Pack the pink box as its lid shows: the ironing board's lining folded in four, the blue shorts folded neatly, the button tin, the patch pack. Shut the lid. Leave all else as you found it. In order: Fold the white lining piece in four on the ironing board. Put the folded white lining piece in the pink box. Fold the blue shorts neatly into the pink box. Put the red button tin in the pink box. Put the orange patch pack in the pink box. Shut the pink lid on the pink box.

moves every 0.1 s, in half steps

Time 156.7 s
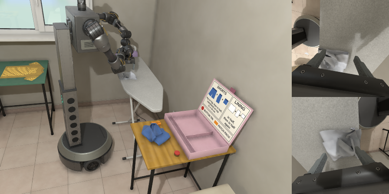C532 R476718726501599515405506470088e458680656 L469717757510599489595494530088e425616803

hold
hold
L499500497
R502500496 L502500496 B500500502
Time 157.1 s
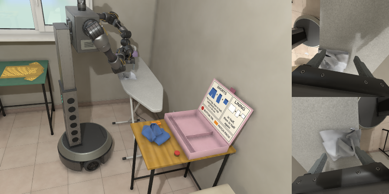C532 R476718726501599515405506470088e458680656 L469717757510599489595494530088e425616803

R502500495500502500500 L505500494499502502500 B500500506
R503500493 L507500494 B500500510
R504500491500502500500e496506489 L508500493500504500500 B500500514
R506500487500504500500e496508485 L509500489 B500500517
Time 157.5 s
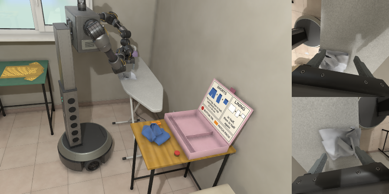C532 R475718727501599515405505468088e459681657 L467717759509599488595495531088e423616803

R507500484500506500500e498510481 L512500483500504500500 B500500519
R512500479500506500500e501510478 L517498481500506500500 B500500521
R513500475500506500500e503508475 L522498477500508500500 B500500521
R516500474500508500500e505508474 L524500476500508500500 B500500521
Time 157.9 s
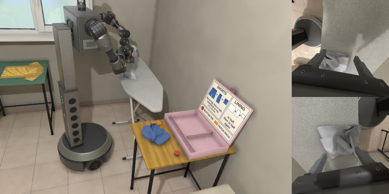C532 R474718729501599515406506467088e460683657 L466717760509599489594495533088e419616802

R517500473500508500500e506508472 L523500473500508500500 B500500519
R515500472500508500500e506508472 L524500476501506498500 B500500518
R514500474500508500500e505506474 L523498478501506498500 B500500515
R513500477500506500500 L521500479500506500500 B500500512
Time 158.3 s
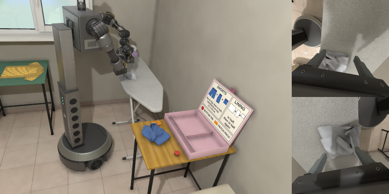C532 R474718729501599515406506468088e462684656 L466717760510599489594494533088e417617800

R511500481500506500500 L517500481500506500500 B500500507
R508500482 L515500482500506500500 B500500503
R507500485500504500500 L513500486500504500500
R505500489 L509500491
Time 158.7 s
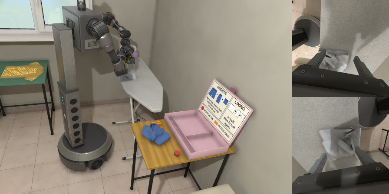C532 R476718726501599515405506470088e464685654 L468717758509599488595495531088e418617797

R502500495 L504500495500502500500
R502500496 L502500496
hold
R500500500
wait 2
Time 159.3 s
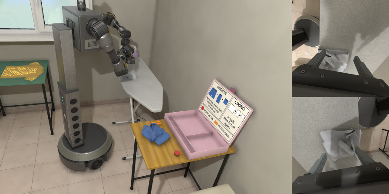C532 R476718725501599515405506470088e464685653 L469717757509599488595495530088e419617796

R505514494496500500481e490504498
R508530486488500501462e481508498
R511536481487500500500e483508499
R513536482487500500460
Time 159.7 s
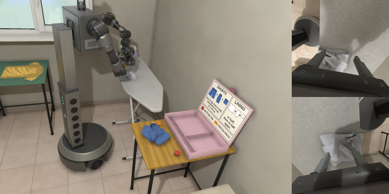C532 R477723723500600509405503470058e461686653 L469717757509599488595495530088e419617796

R513536482487500500500
R511532485487502500500
R507518490
R502506496
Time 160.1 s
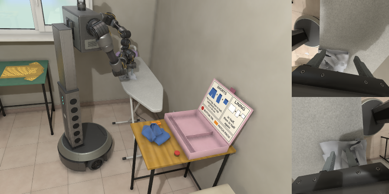C532 R480729720500600500404500470033e460686654 L469717757509599488595495530088e419617796

hold
hold
R500516500
R501534498
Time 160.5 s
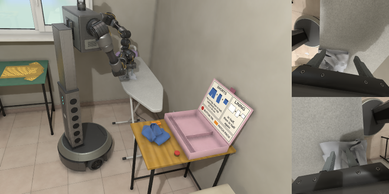C532 R480731720500600501405500470033e459687654 L469717757509599488595495530088e419617796

R501540498
R498536499500500500508
R496522498
R493510497500500500514
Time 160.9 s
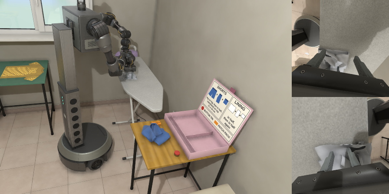C532 R479738719499600500405500470040e452688655 L469717757509599488595495530088e419617796

R491502496
R489502495498500499509
R488502497
R488502497500500500509
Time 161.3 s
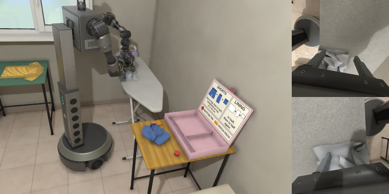C532 R478738719500600500404500470057e452689654 L469717757509599488595495530088e419617796

R488502497
R489502495500500500509
R489502495
R489502495500500500509
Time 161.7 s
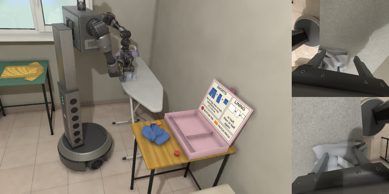C532 R476738718500600500404500470074e452689653 L469717757509599488595495530088e419617796

R489502495
R489502495500500500509
R489502495
R489502495500500500509
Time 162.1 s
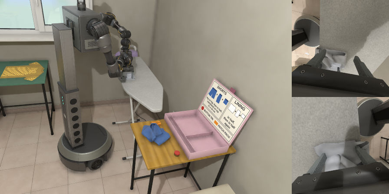C532 R474738718500600500404500470092e452689651 L469717757509599488595495530088e419617796

R488502497
R488502497500500500509
R489502495
R489502495
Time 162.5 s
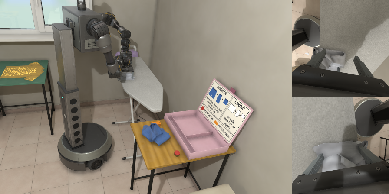C532 R472738717500600500405500470109e452690650 L469717757509599488595495530088e419617796

hold
R496502498
hold
hold
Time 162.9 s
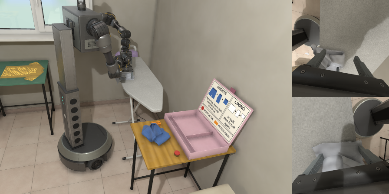C532 R471738717500600500405500470109e452690650 L469717757509599488595495530088e419617796

hold
hold
hold
hold
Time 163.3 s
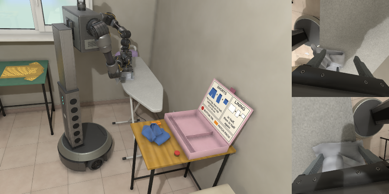C532 R471738717500600500405500470109e452690650 L469717757509599488595495530088e419617796

hold
hold
hold
hold
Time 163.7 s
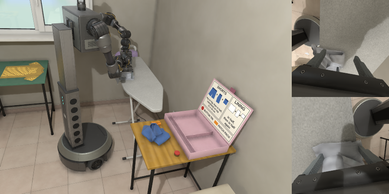C532 R471738717500600500405500470109e452690650 L469717757509599488595495530088e419617796

hold
hold
hold
hold
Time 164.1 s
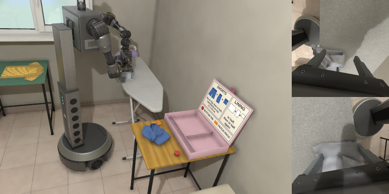C532 R471738717500600500405500470109e452690650 L469717757509599488595495530088e419617796

hold
hold
hold
hold
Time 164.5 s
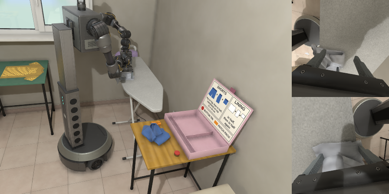C532 R471738717500600500405500470109e452690650 L469717757509599488595495530088e419617796

hold
hold
R498490499
R498478499e529492498
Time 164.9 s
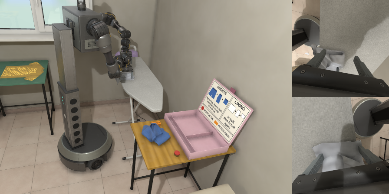C532 R470737717500600500405500470109e452690649 L469717757509599488595495530088e419617796

R502470501
R502470501500500500489
R500466509504500502500
R499464517509500504478
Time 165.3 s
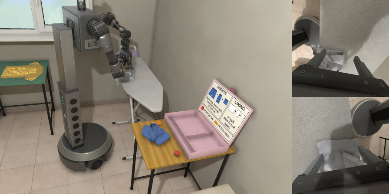C532 R471731717500600501405500470107e459688649 L469717757509599488595495530088e419617796

R496460523511500505500
R496460523512500503485e493502506
R498460523512500503500
R500464520512500503500
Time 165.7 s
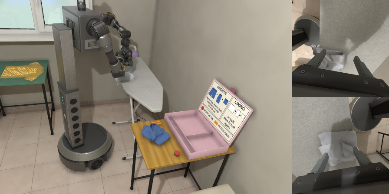C532 R470722722497599510405500470077e458688651 L469717757509599488595495530088e419617796

R501478512507500503500
R500492504
hold
hold
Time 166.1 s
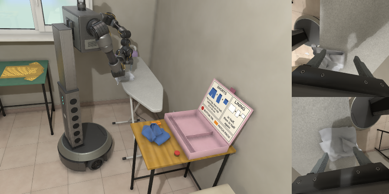C532 R470719724495599513404500470077e458687652 L469717757509599488595495530088e419617796

R506502481503500499496e490508478 L499504488501488503487
R514504460503500499492e488512459 L497506477502474505474
R517504448502500501500 L498508471504468506500
R519504449504500502494 L499508469504468506467
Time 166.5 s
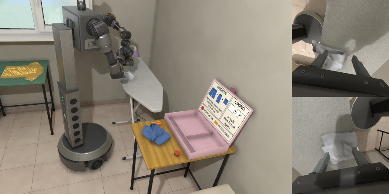C532 R473720717496599515405500470069e457689645 L468718753508599491590497544068e421619793

R517506453504500502500 L498508471504468506500
R515504456 L497510472502468505489
R512504464 L500516476501470507500
R511504472500500500500 L503520475500472509492
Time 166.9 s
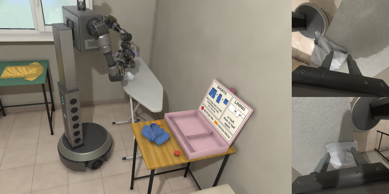C532 R476721708495599516405500470066e455691637 L468720747505600494577500563043e425623787

R510504478 L505522474500472511500
R510504478 L505522474500470511493
R510506478 L506520472500472511500
R509504480e489506486 L504520476500474511500
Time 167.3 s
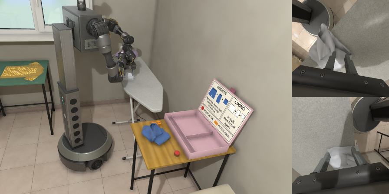C532 R478722703495598517405500470066e455691633 L469725742498600494562506578028e428628779

R505502489e491504491 L502512486499484506500
R500500496 L498504495499494502500
L500500500
hold
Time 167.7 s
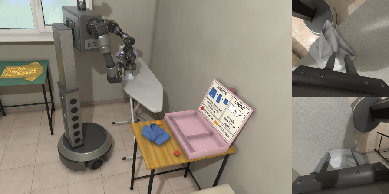C532 R479722701495598517405500470066e453692632 L469727740496600493556508583028e429630776

L500500500
R500500500
hold
hold
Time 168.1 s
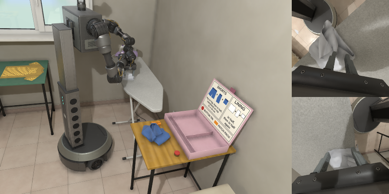C532 R479722702495598516405500470066e453692632 L470727740496600493556508583028e429630776

R502500501
hold
R500500500
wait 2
L500514500
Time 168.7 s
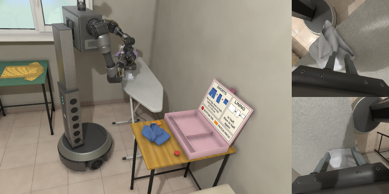C532 R479722702495598517405500470066e453692632 L470727740496600493556508583028e429630776

L500530500
L500536500
L500536500
L500534500
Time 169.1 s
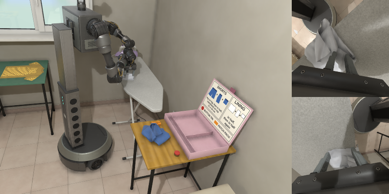C532 R479722702495598516405500470066e453692632 L470733740496600493556508583028e429634774

L498534499
L500520500
hold
hold
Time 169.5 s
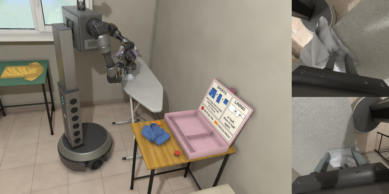C532 R479722701495598517405500470066e453692632 L470737740496600494556508583028e429637772

hold
hold
L498506499500500500508
L497506497
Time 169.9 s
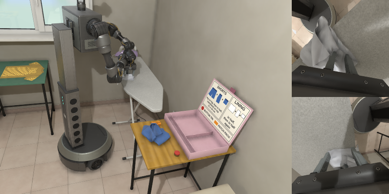C532 R479722702495598517405500470066e453692632 L470737740496600494556507583028e428637772

L496504494500500500515
L493504490
L494504495500500500508
L494504493
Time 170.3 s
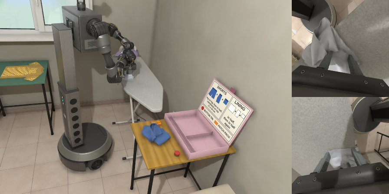C532 R479722701495598517405500470066e453692632 L469737738497600494556507583049e428637772

L495504496500500500510e503496497
L493502492
L494504493502500501511
L493504490
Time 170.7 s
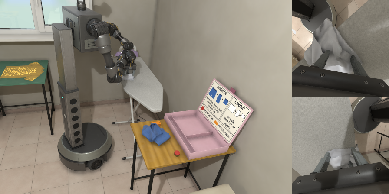C532 R479722701495598517405500470066e453692632 L468737736497600495556506583069e429636772

L493504492502500501510
L492504490500500500500
L493504492501500498510
L492504490500500500500
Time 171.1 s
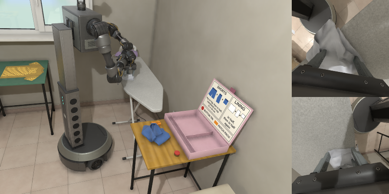C532 R479722702495598517405500470066e453692632 L466737734498600496556504583089e429637772

L491504491500500500510
L490502489499500502500
L493504492499500502510
L492502490499500502500
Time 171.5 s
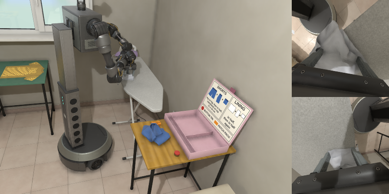C532 R479722702495598517405500470066e453692632 L465737732499600497556503583108e428638772

L493504492
hold
L495502496499500502500
hold
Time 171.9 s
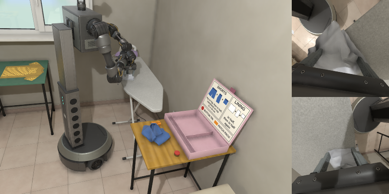C532 R479722702495598516405500470066e453692632 L464737732499600498556502583109e428638771

hold
hold
hold
hold
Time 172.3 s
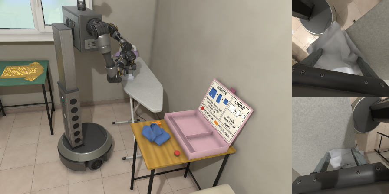C532 R479722702495598516405500470066e453692632 L464737732499600498556502583109e428638771

hold
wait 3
L499490497
L499478497
L498472499
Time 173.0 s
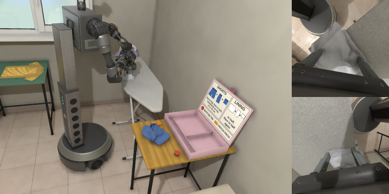C532 R479722702495598516405500470066e453692632 L464735731498600498556503583109e429637772

L497472503500502500496
L492472512501512494500
L486474522500524489492
L480476528500532487500
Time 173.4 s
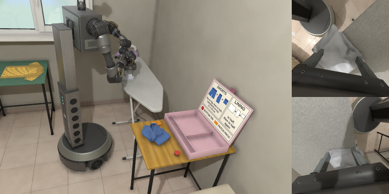C532 R479722701495598517405500470066e453692632 L462729734502600498563500577101e427633778

L480476528500532487496
L480476528500532487500
L483474527500532487495e475472550
L482474529501532487500
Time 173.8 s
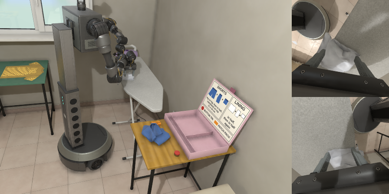C532 R479722702495598516405500470066e453692632 L459724740512599496580493560092e422628789

L480476528501532487496
L481476527500532487500
L482476525499530488500
L486486516499518493500
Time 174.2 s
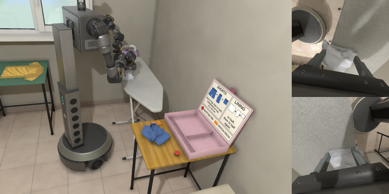C532 R479722702495598517405500470066e454692632 L455719745520598492590485540088e415623799

hold
hold
hold
hold
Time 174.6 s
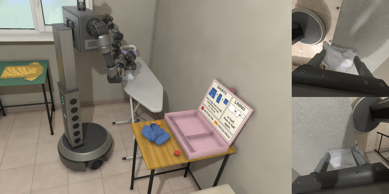C532 R479722702495598517405500470066e454692632 L454718746521597492591484538088e413623801

hold
L501500503
L501502503
hold
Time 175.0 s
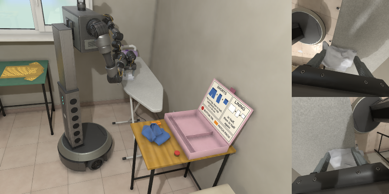C532 R479722702495598516405500470066e454692632 L454718746521597492591484538088e413623801

L500500500
hold
B499500501
B492500504
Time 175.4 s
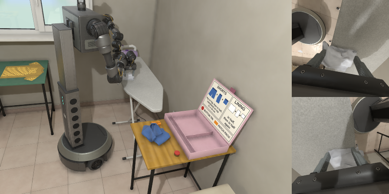C532 R479722702495598516405500470066e454692632 L454718746521597492591484538088e413623801

B480500509
B466500515
B454499521
R491494496 B445499526
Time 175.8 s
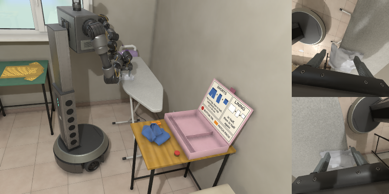C532 R467722698494599516406499466066e444692627 L441719742521598492589484542088e397623794

L493496497 B442498527
B442498527
R502502501 B446499524
B452499519
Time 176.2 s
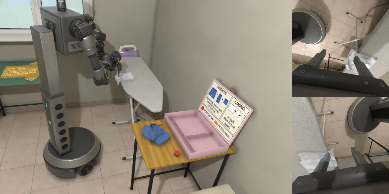C532 R444722690493599516409500459066e428692617 L414718731522597494586484549088e367623780

B462499517
B476500511
hold
R508504506
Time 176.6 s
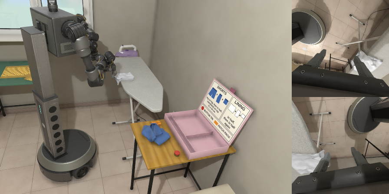C532 R434721684493598516410501455066e421692612 L402718725522597495584483552088e354623773

hold
hold
hold
hold
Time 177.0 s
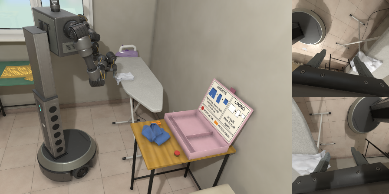C532 R435722686492598515410500456066e421692613 L404719726522598495584484552088e355623773

hold
L504502502
hold
hold
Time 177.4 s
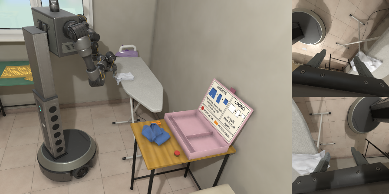C532 R435722686492598515410500455066e421692613 L404719726522598495584484552088e355623773

hold
R496504498 L496504498
R498518499e500518500 L498518499e500518500
R502534501e502536501 L502534501e500534500
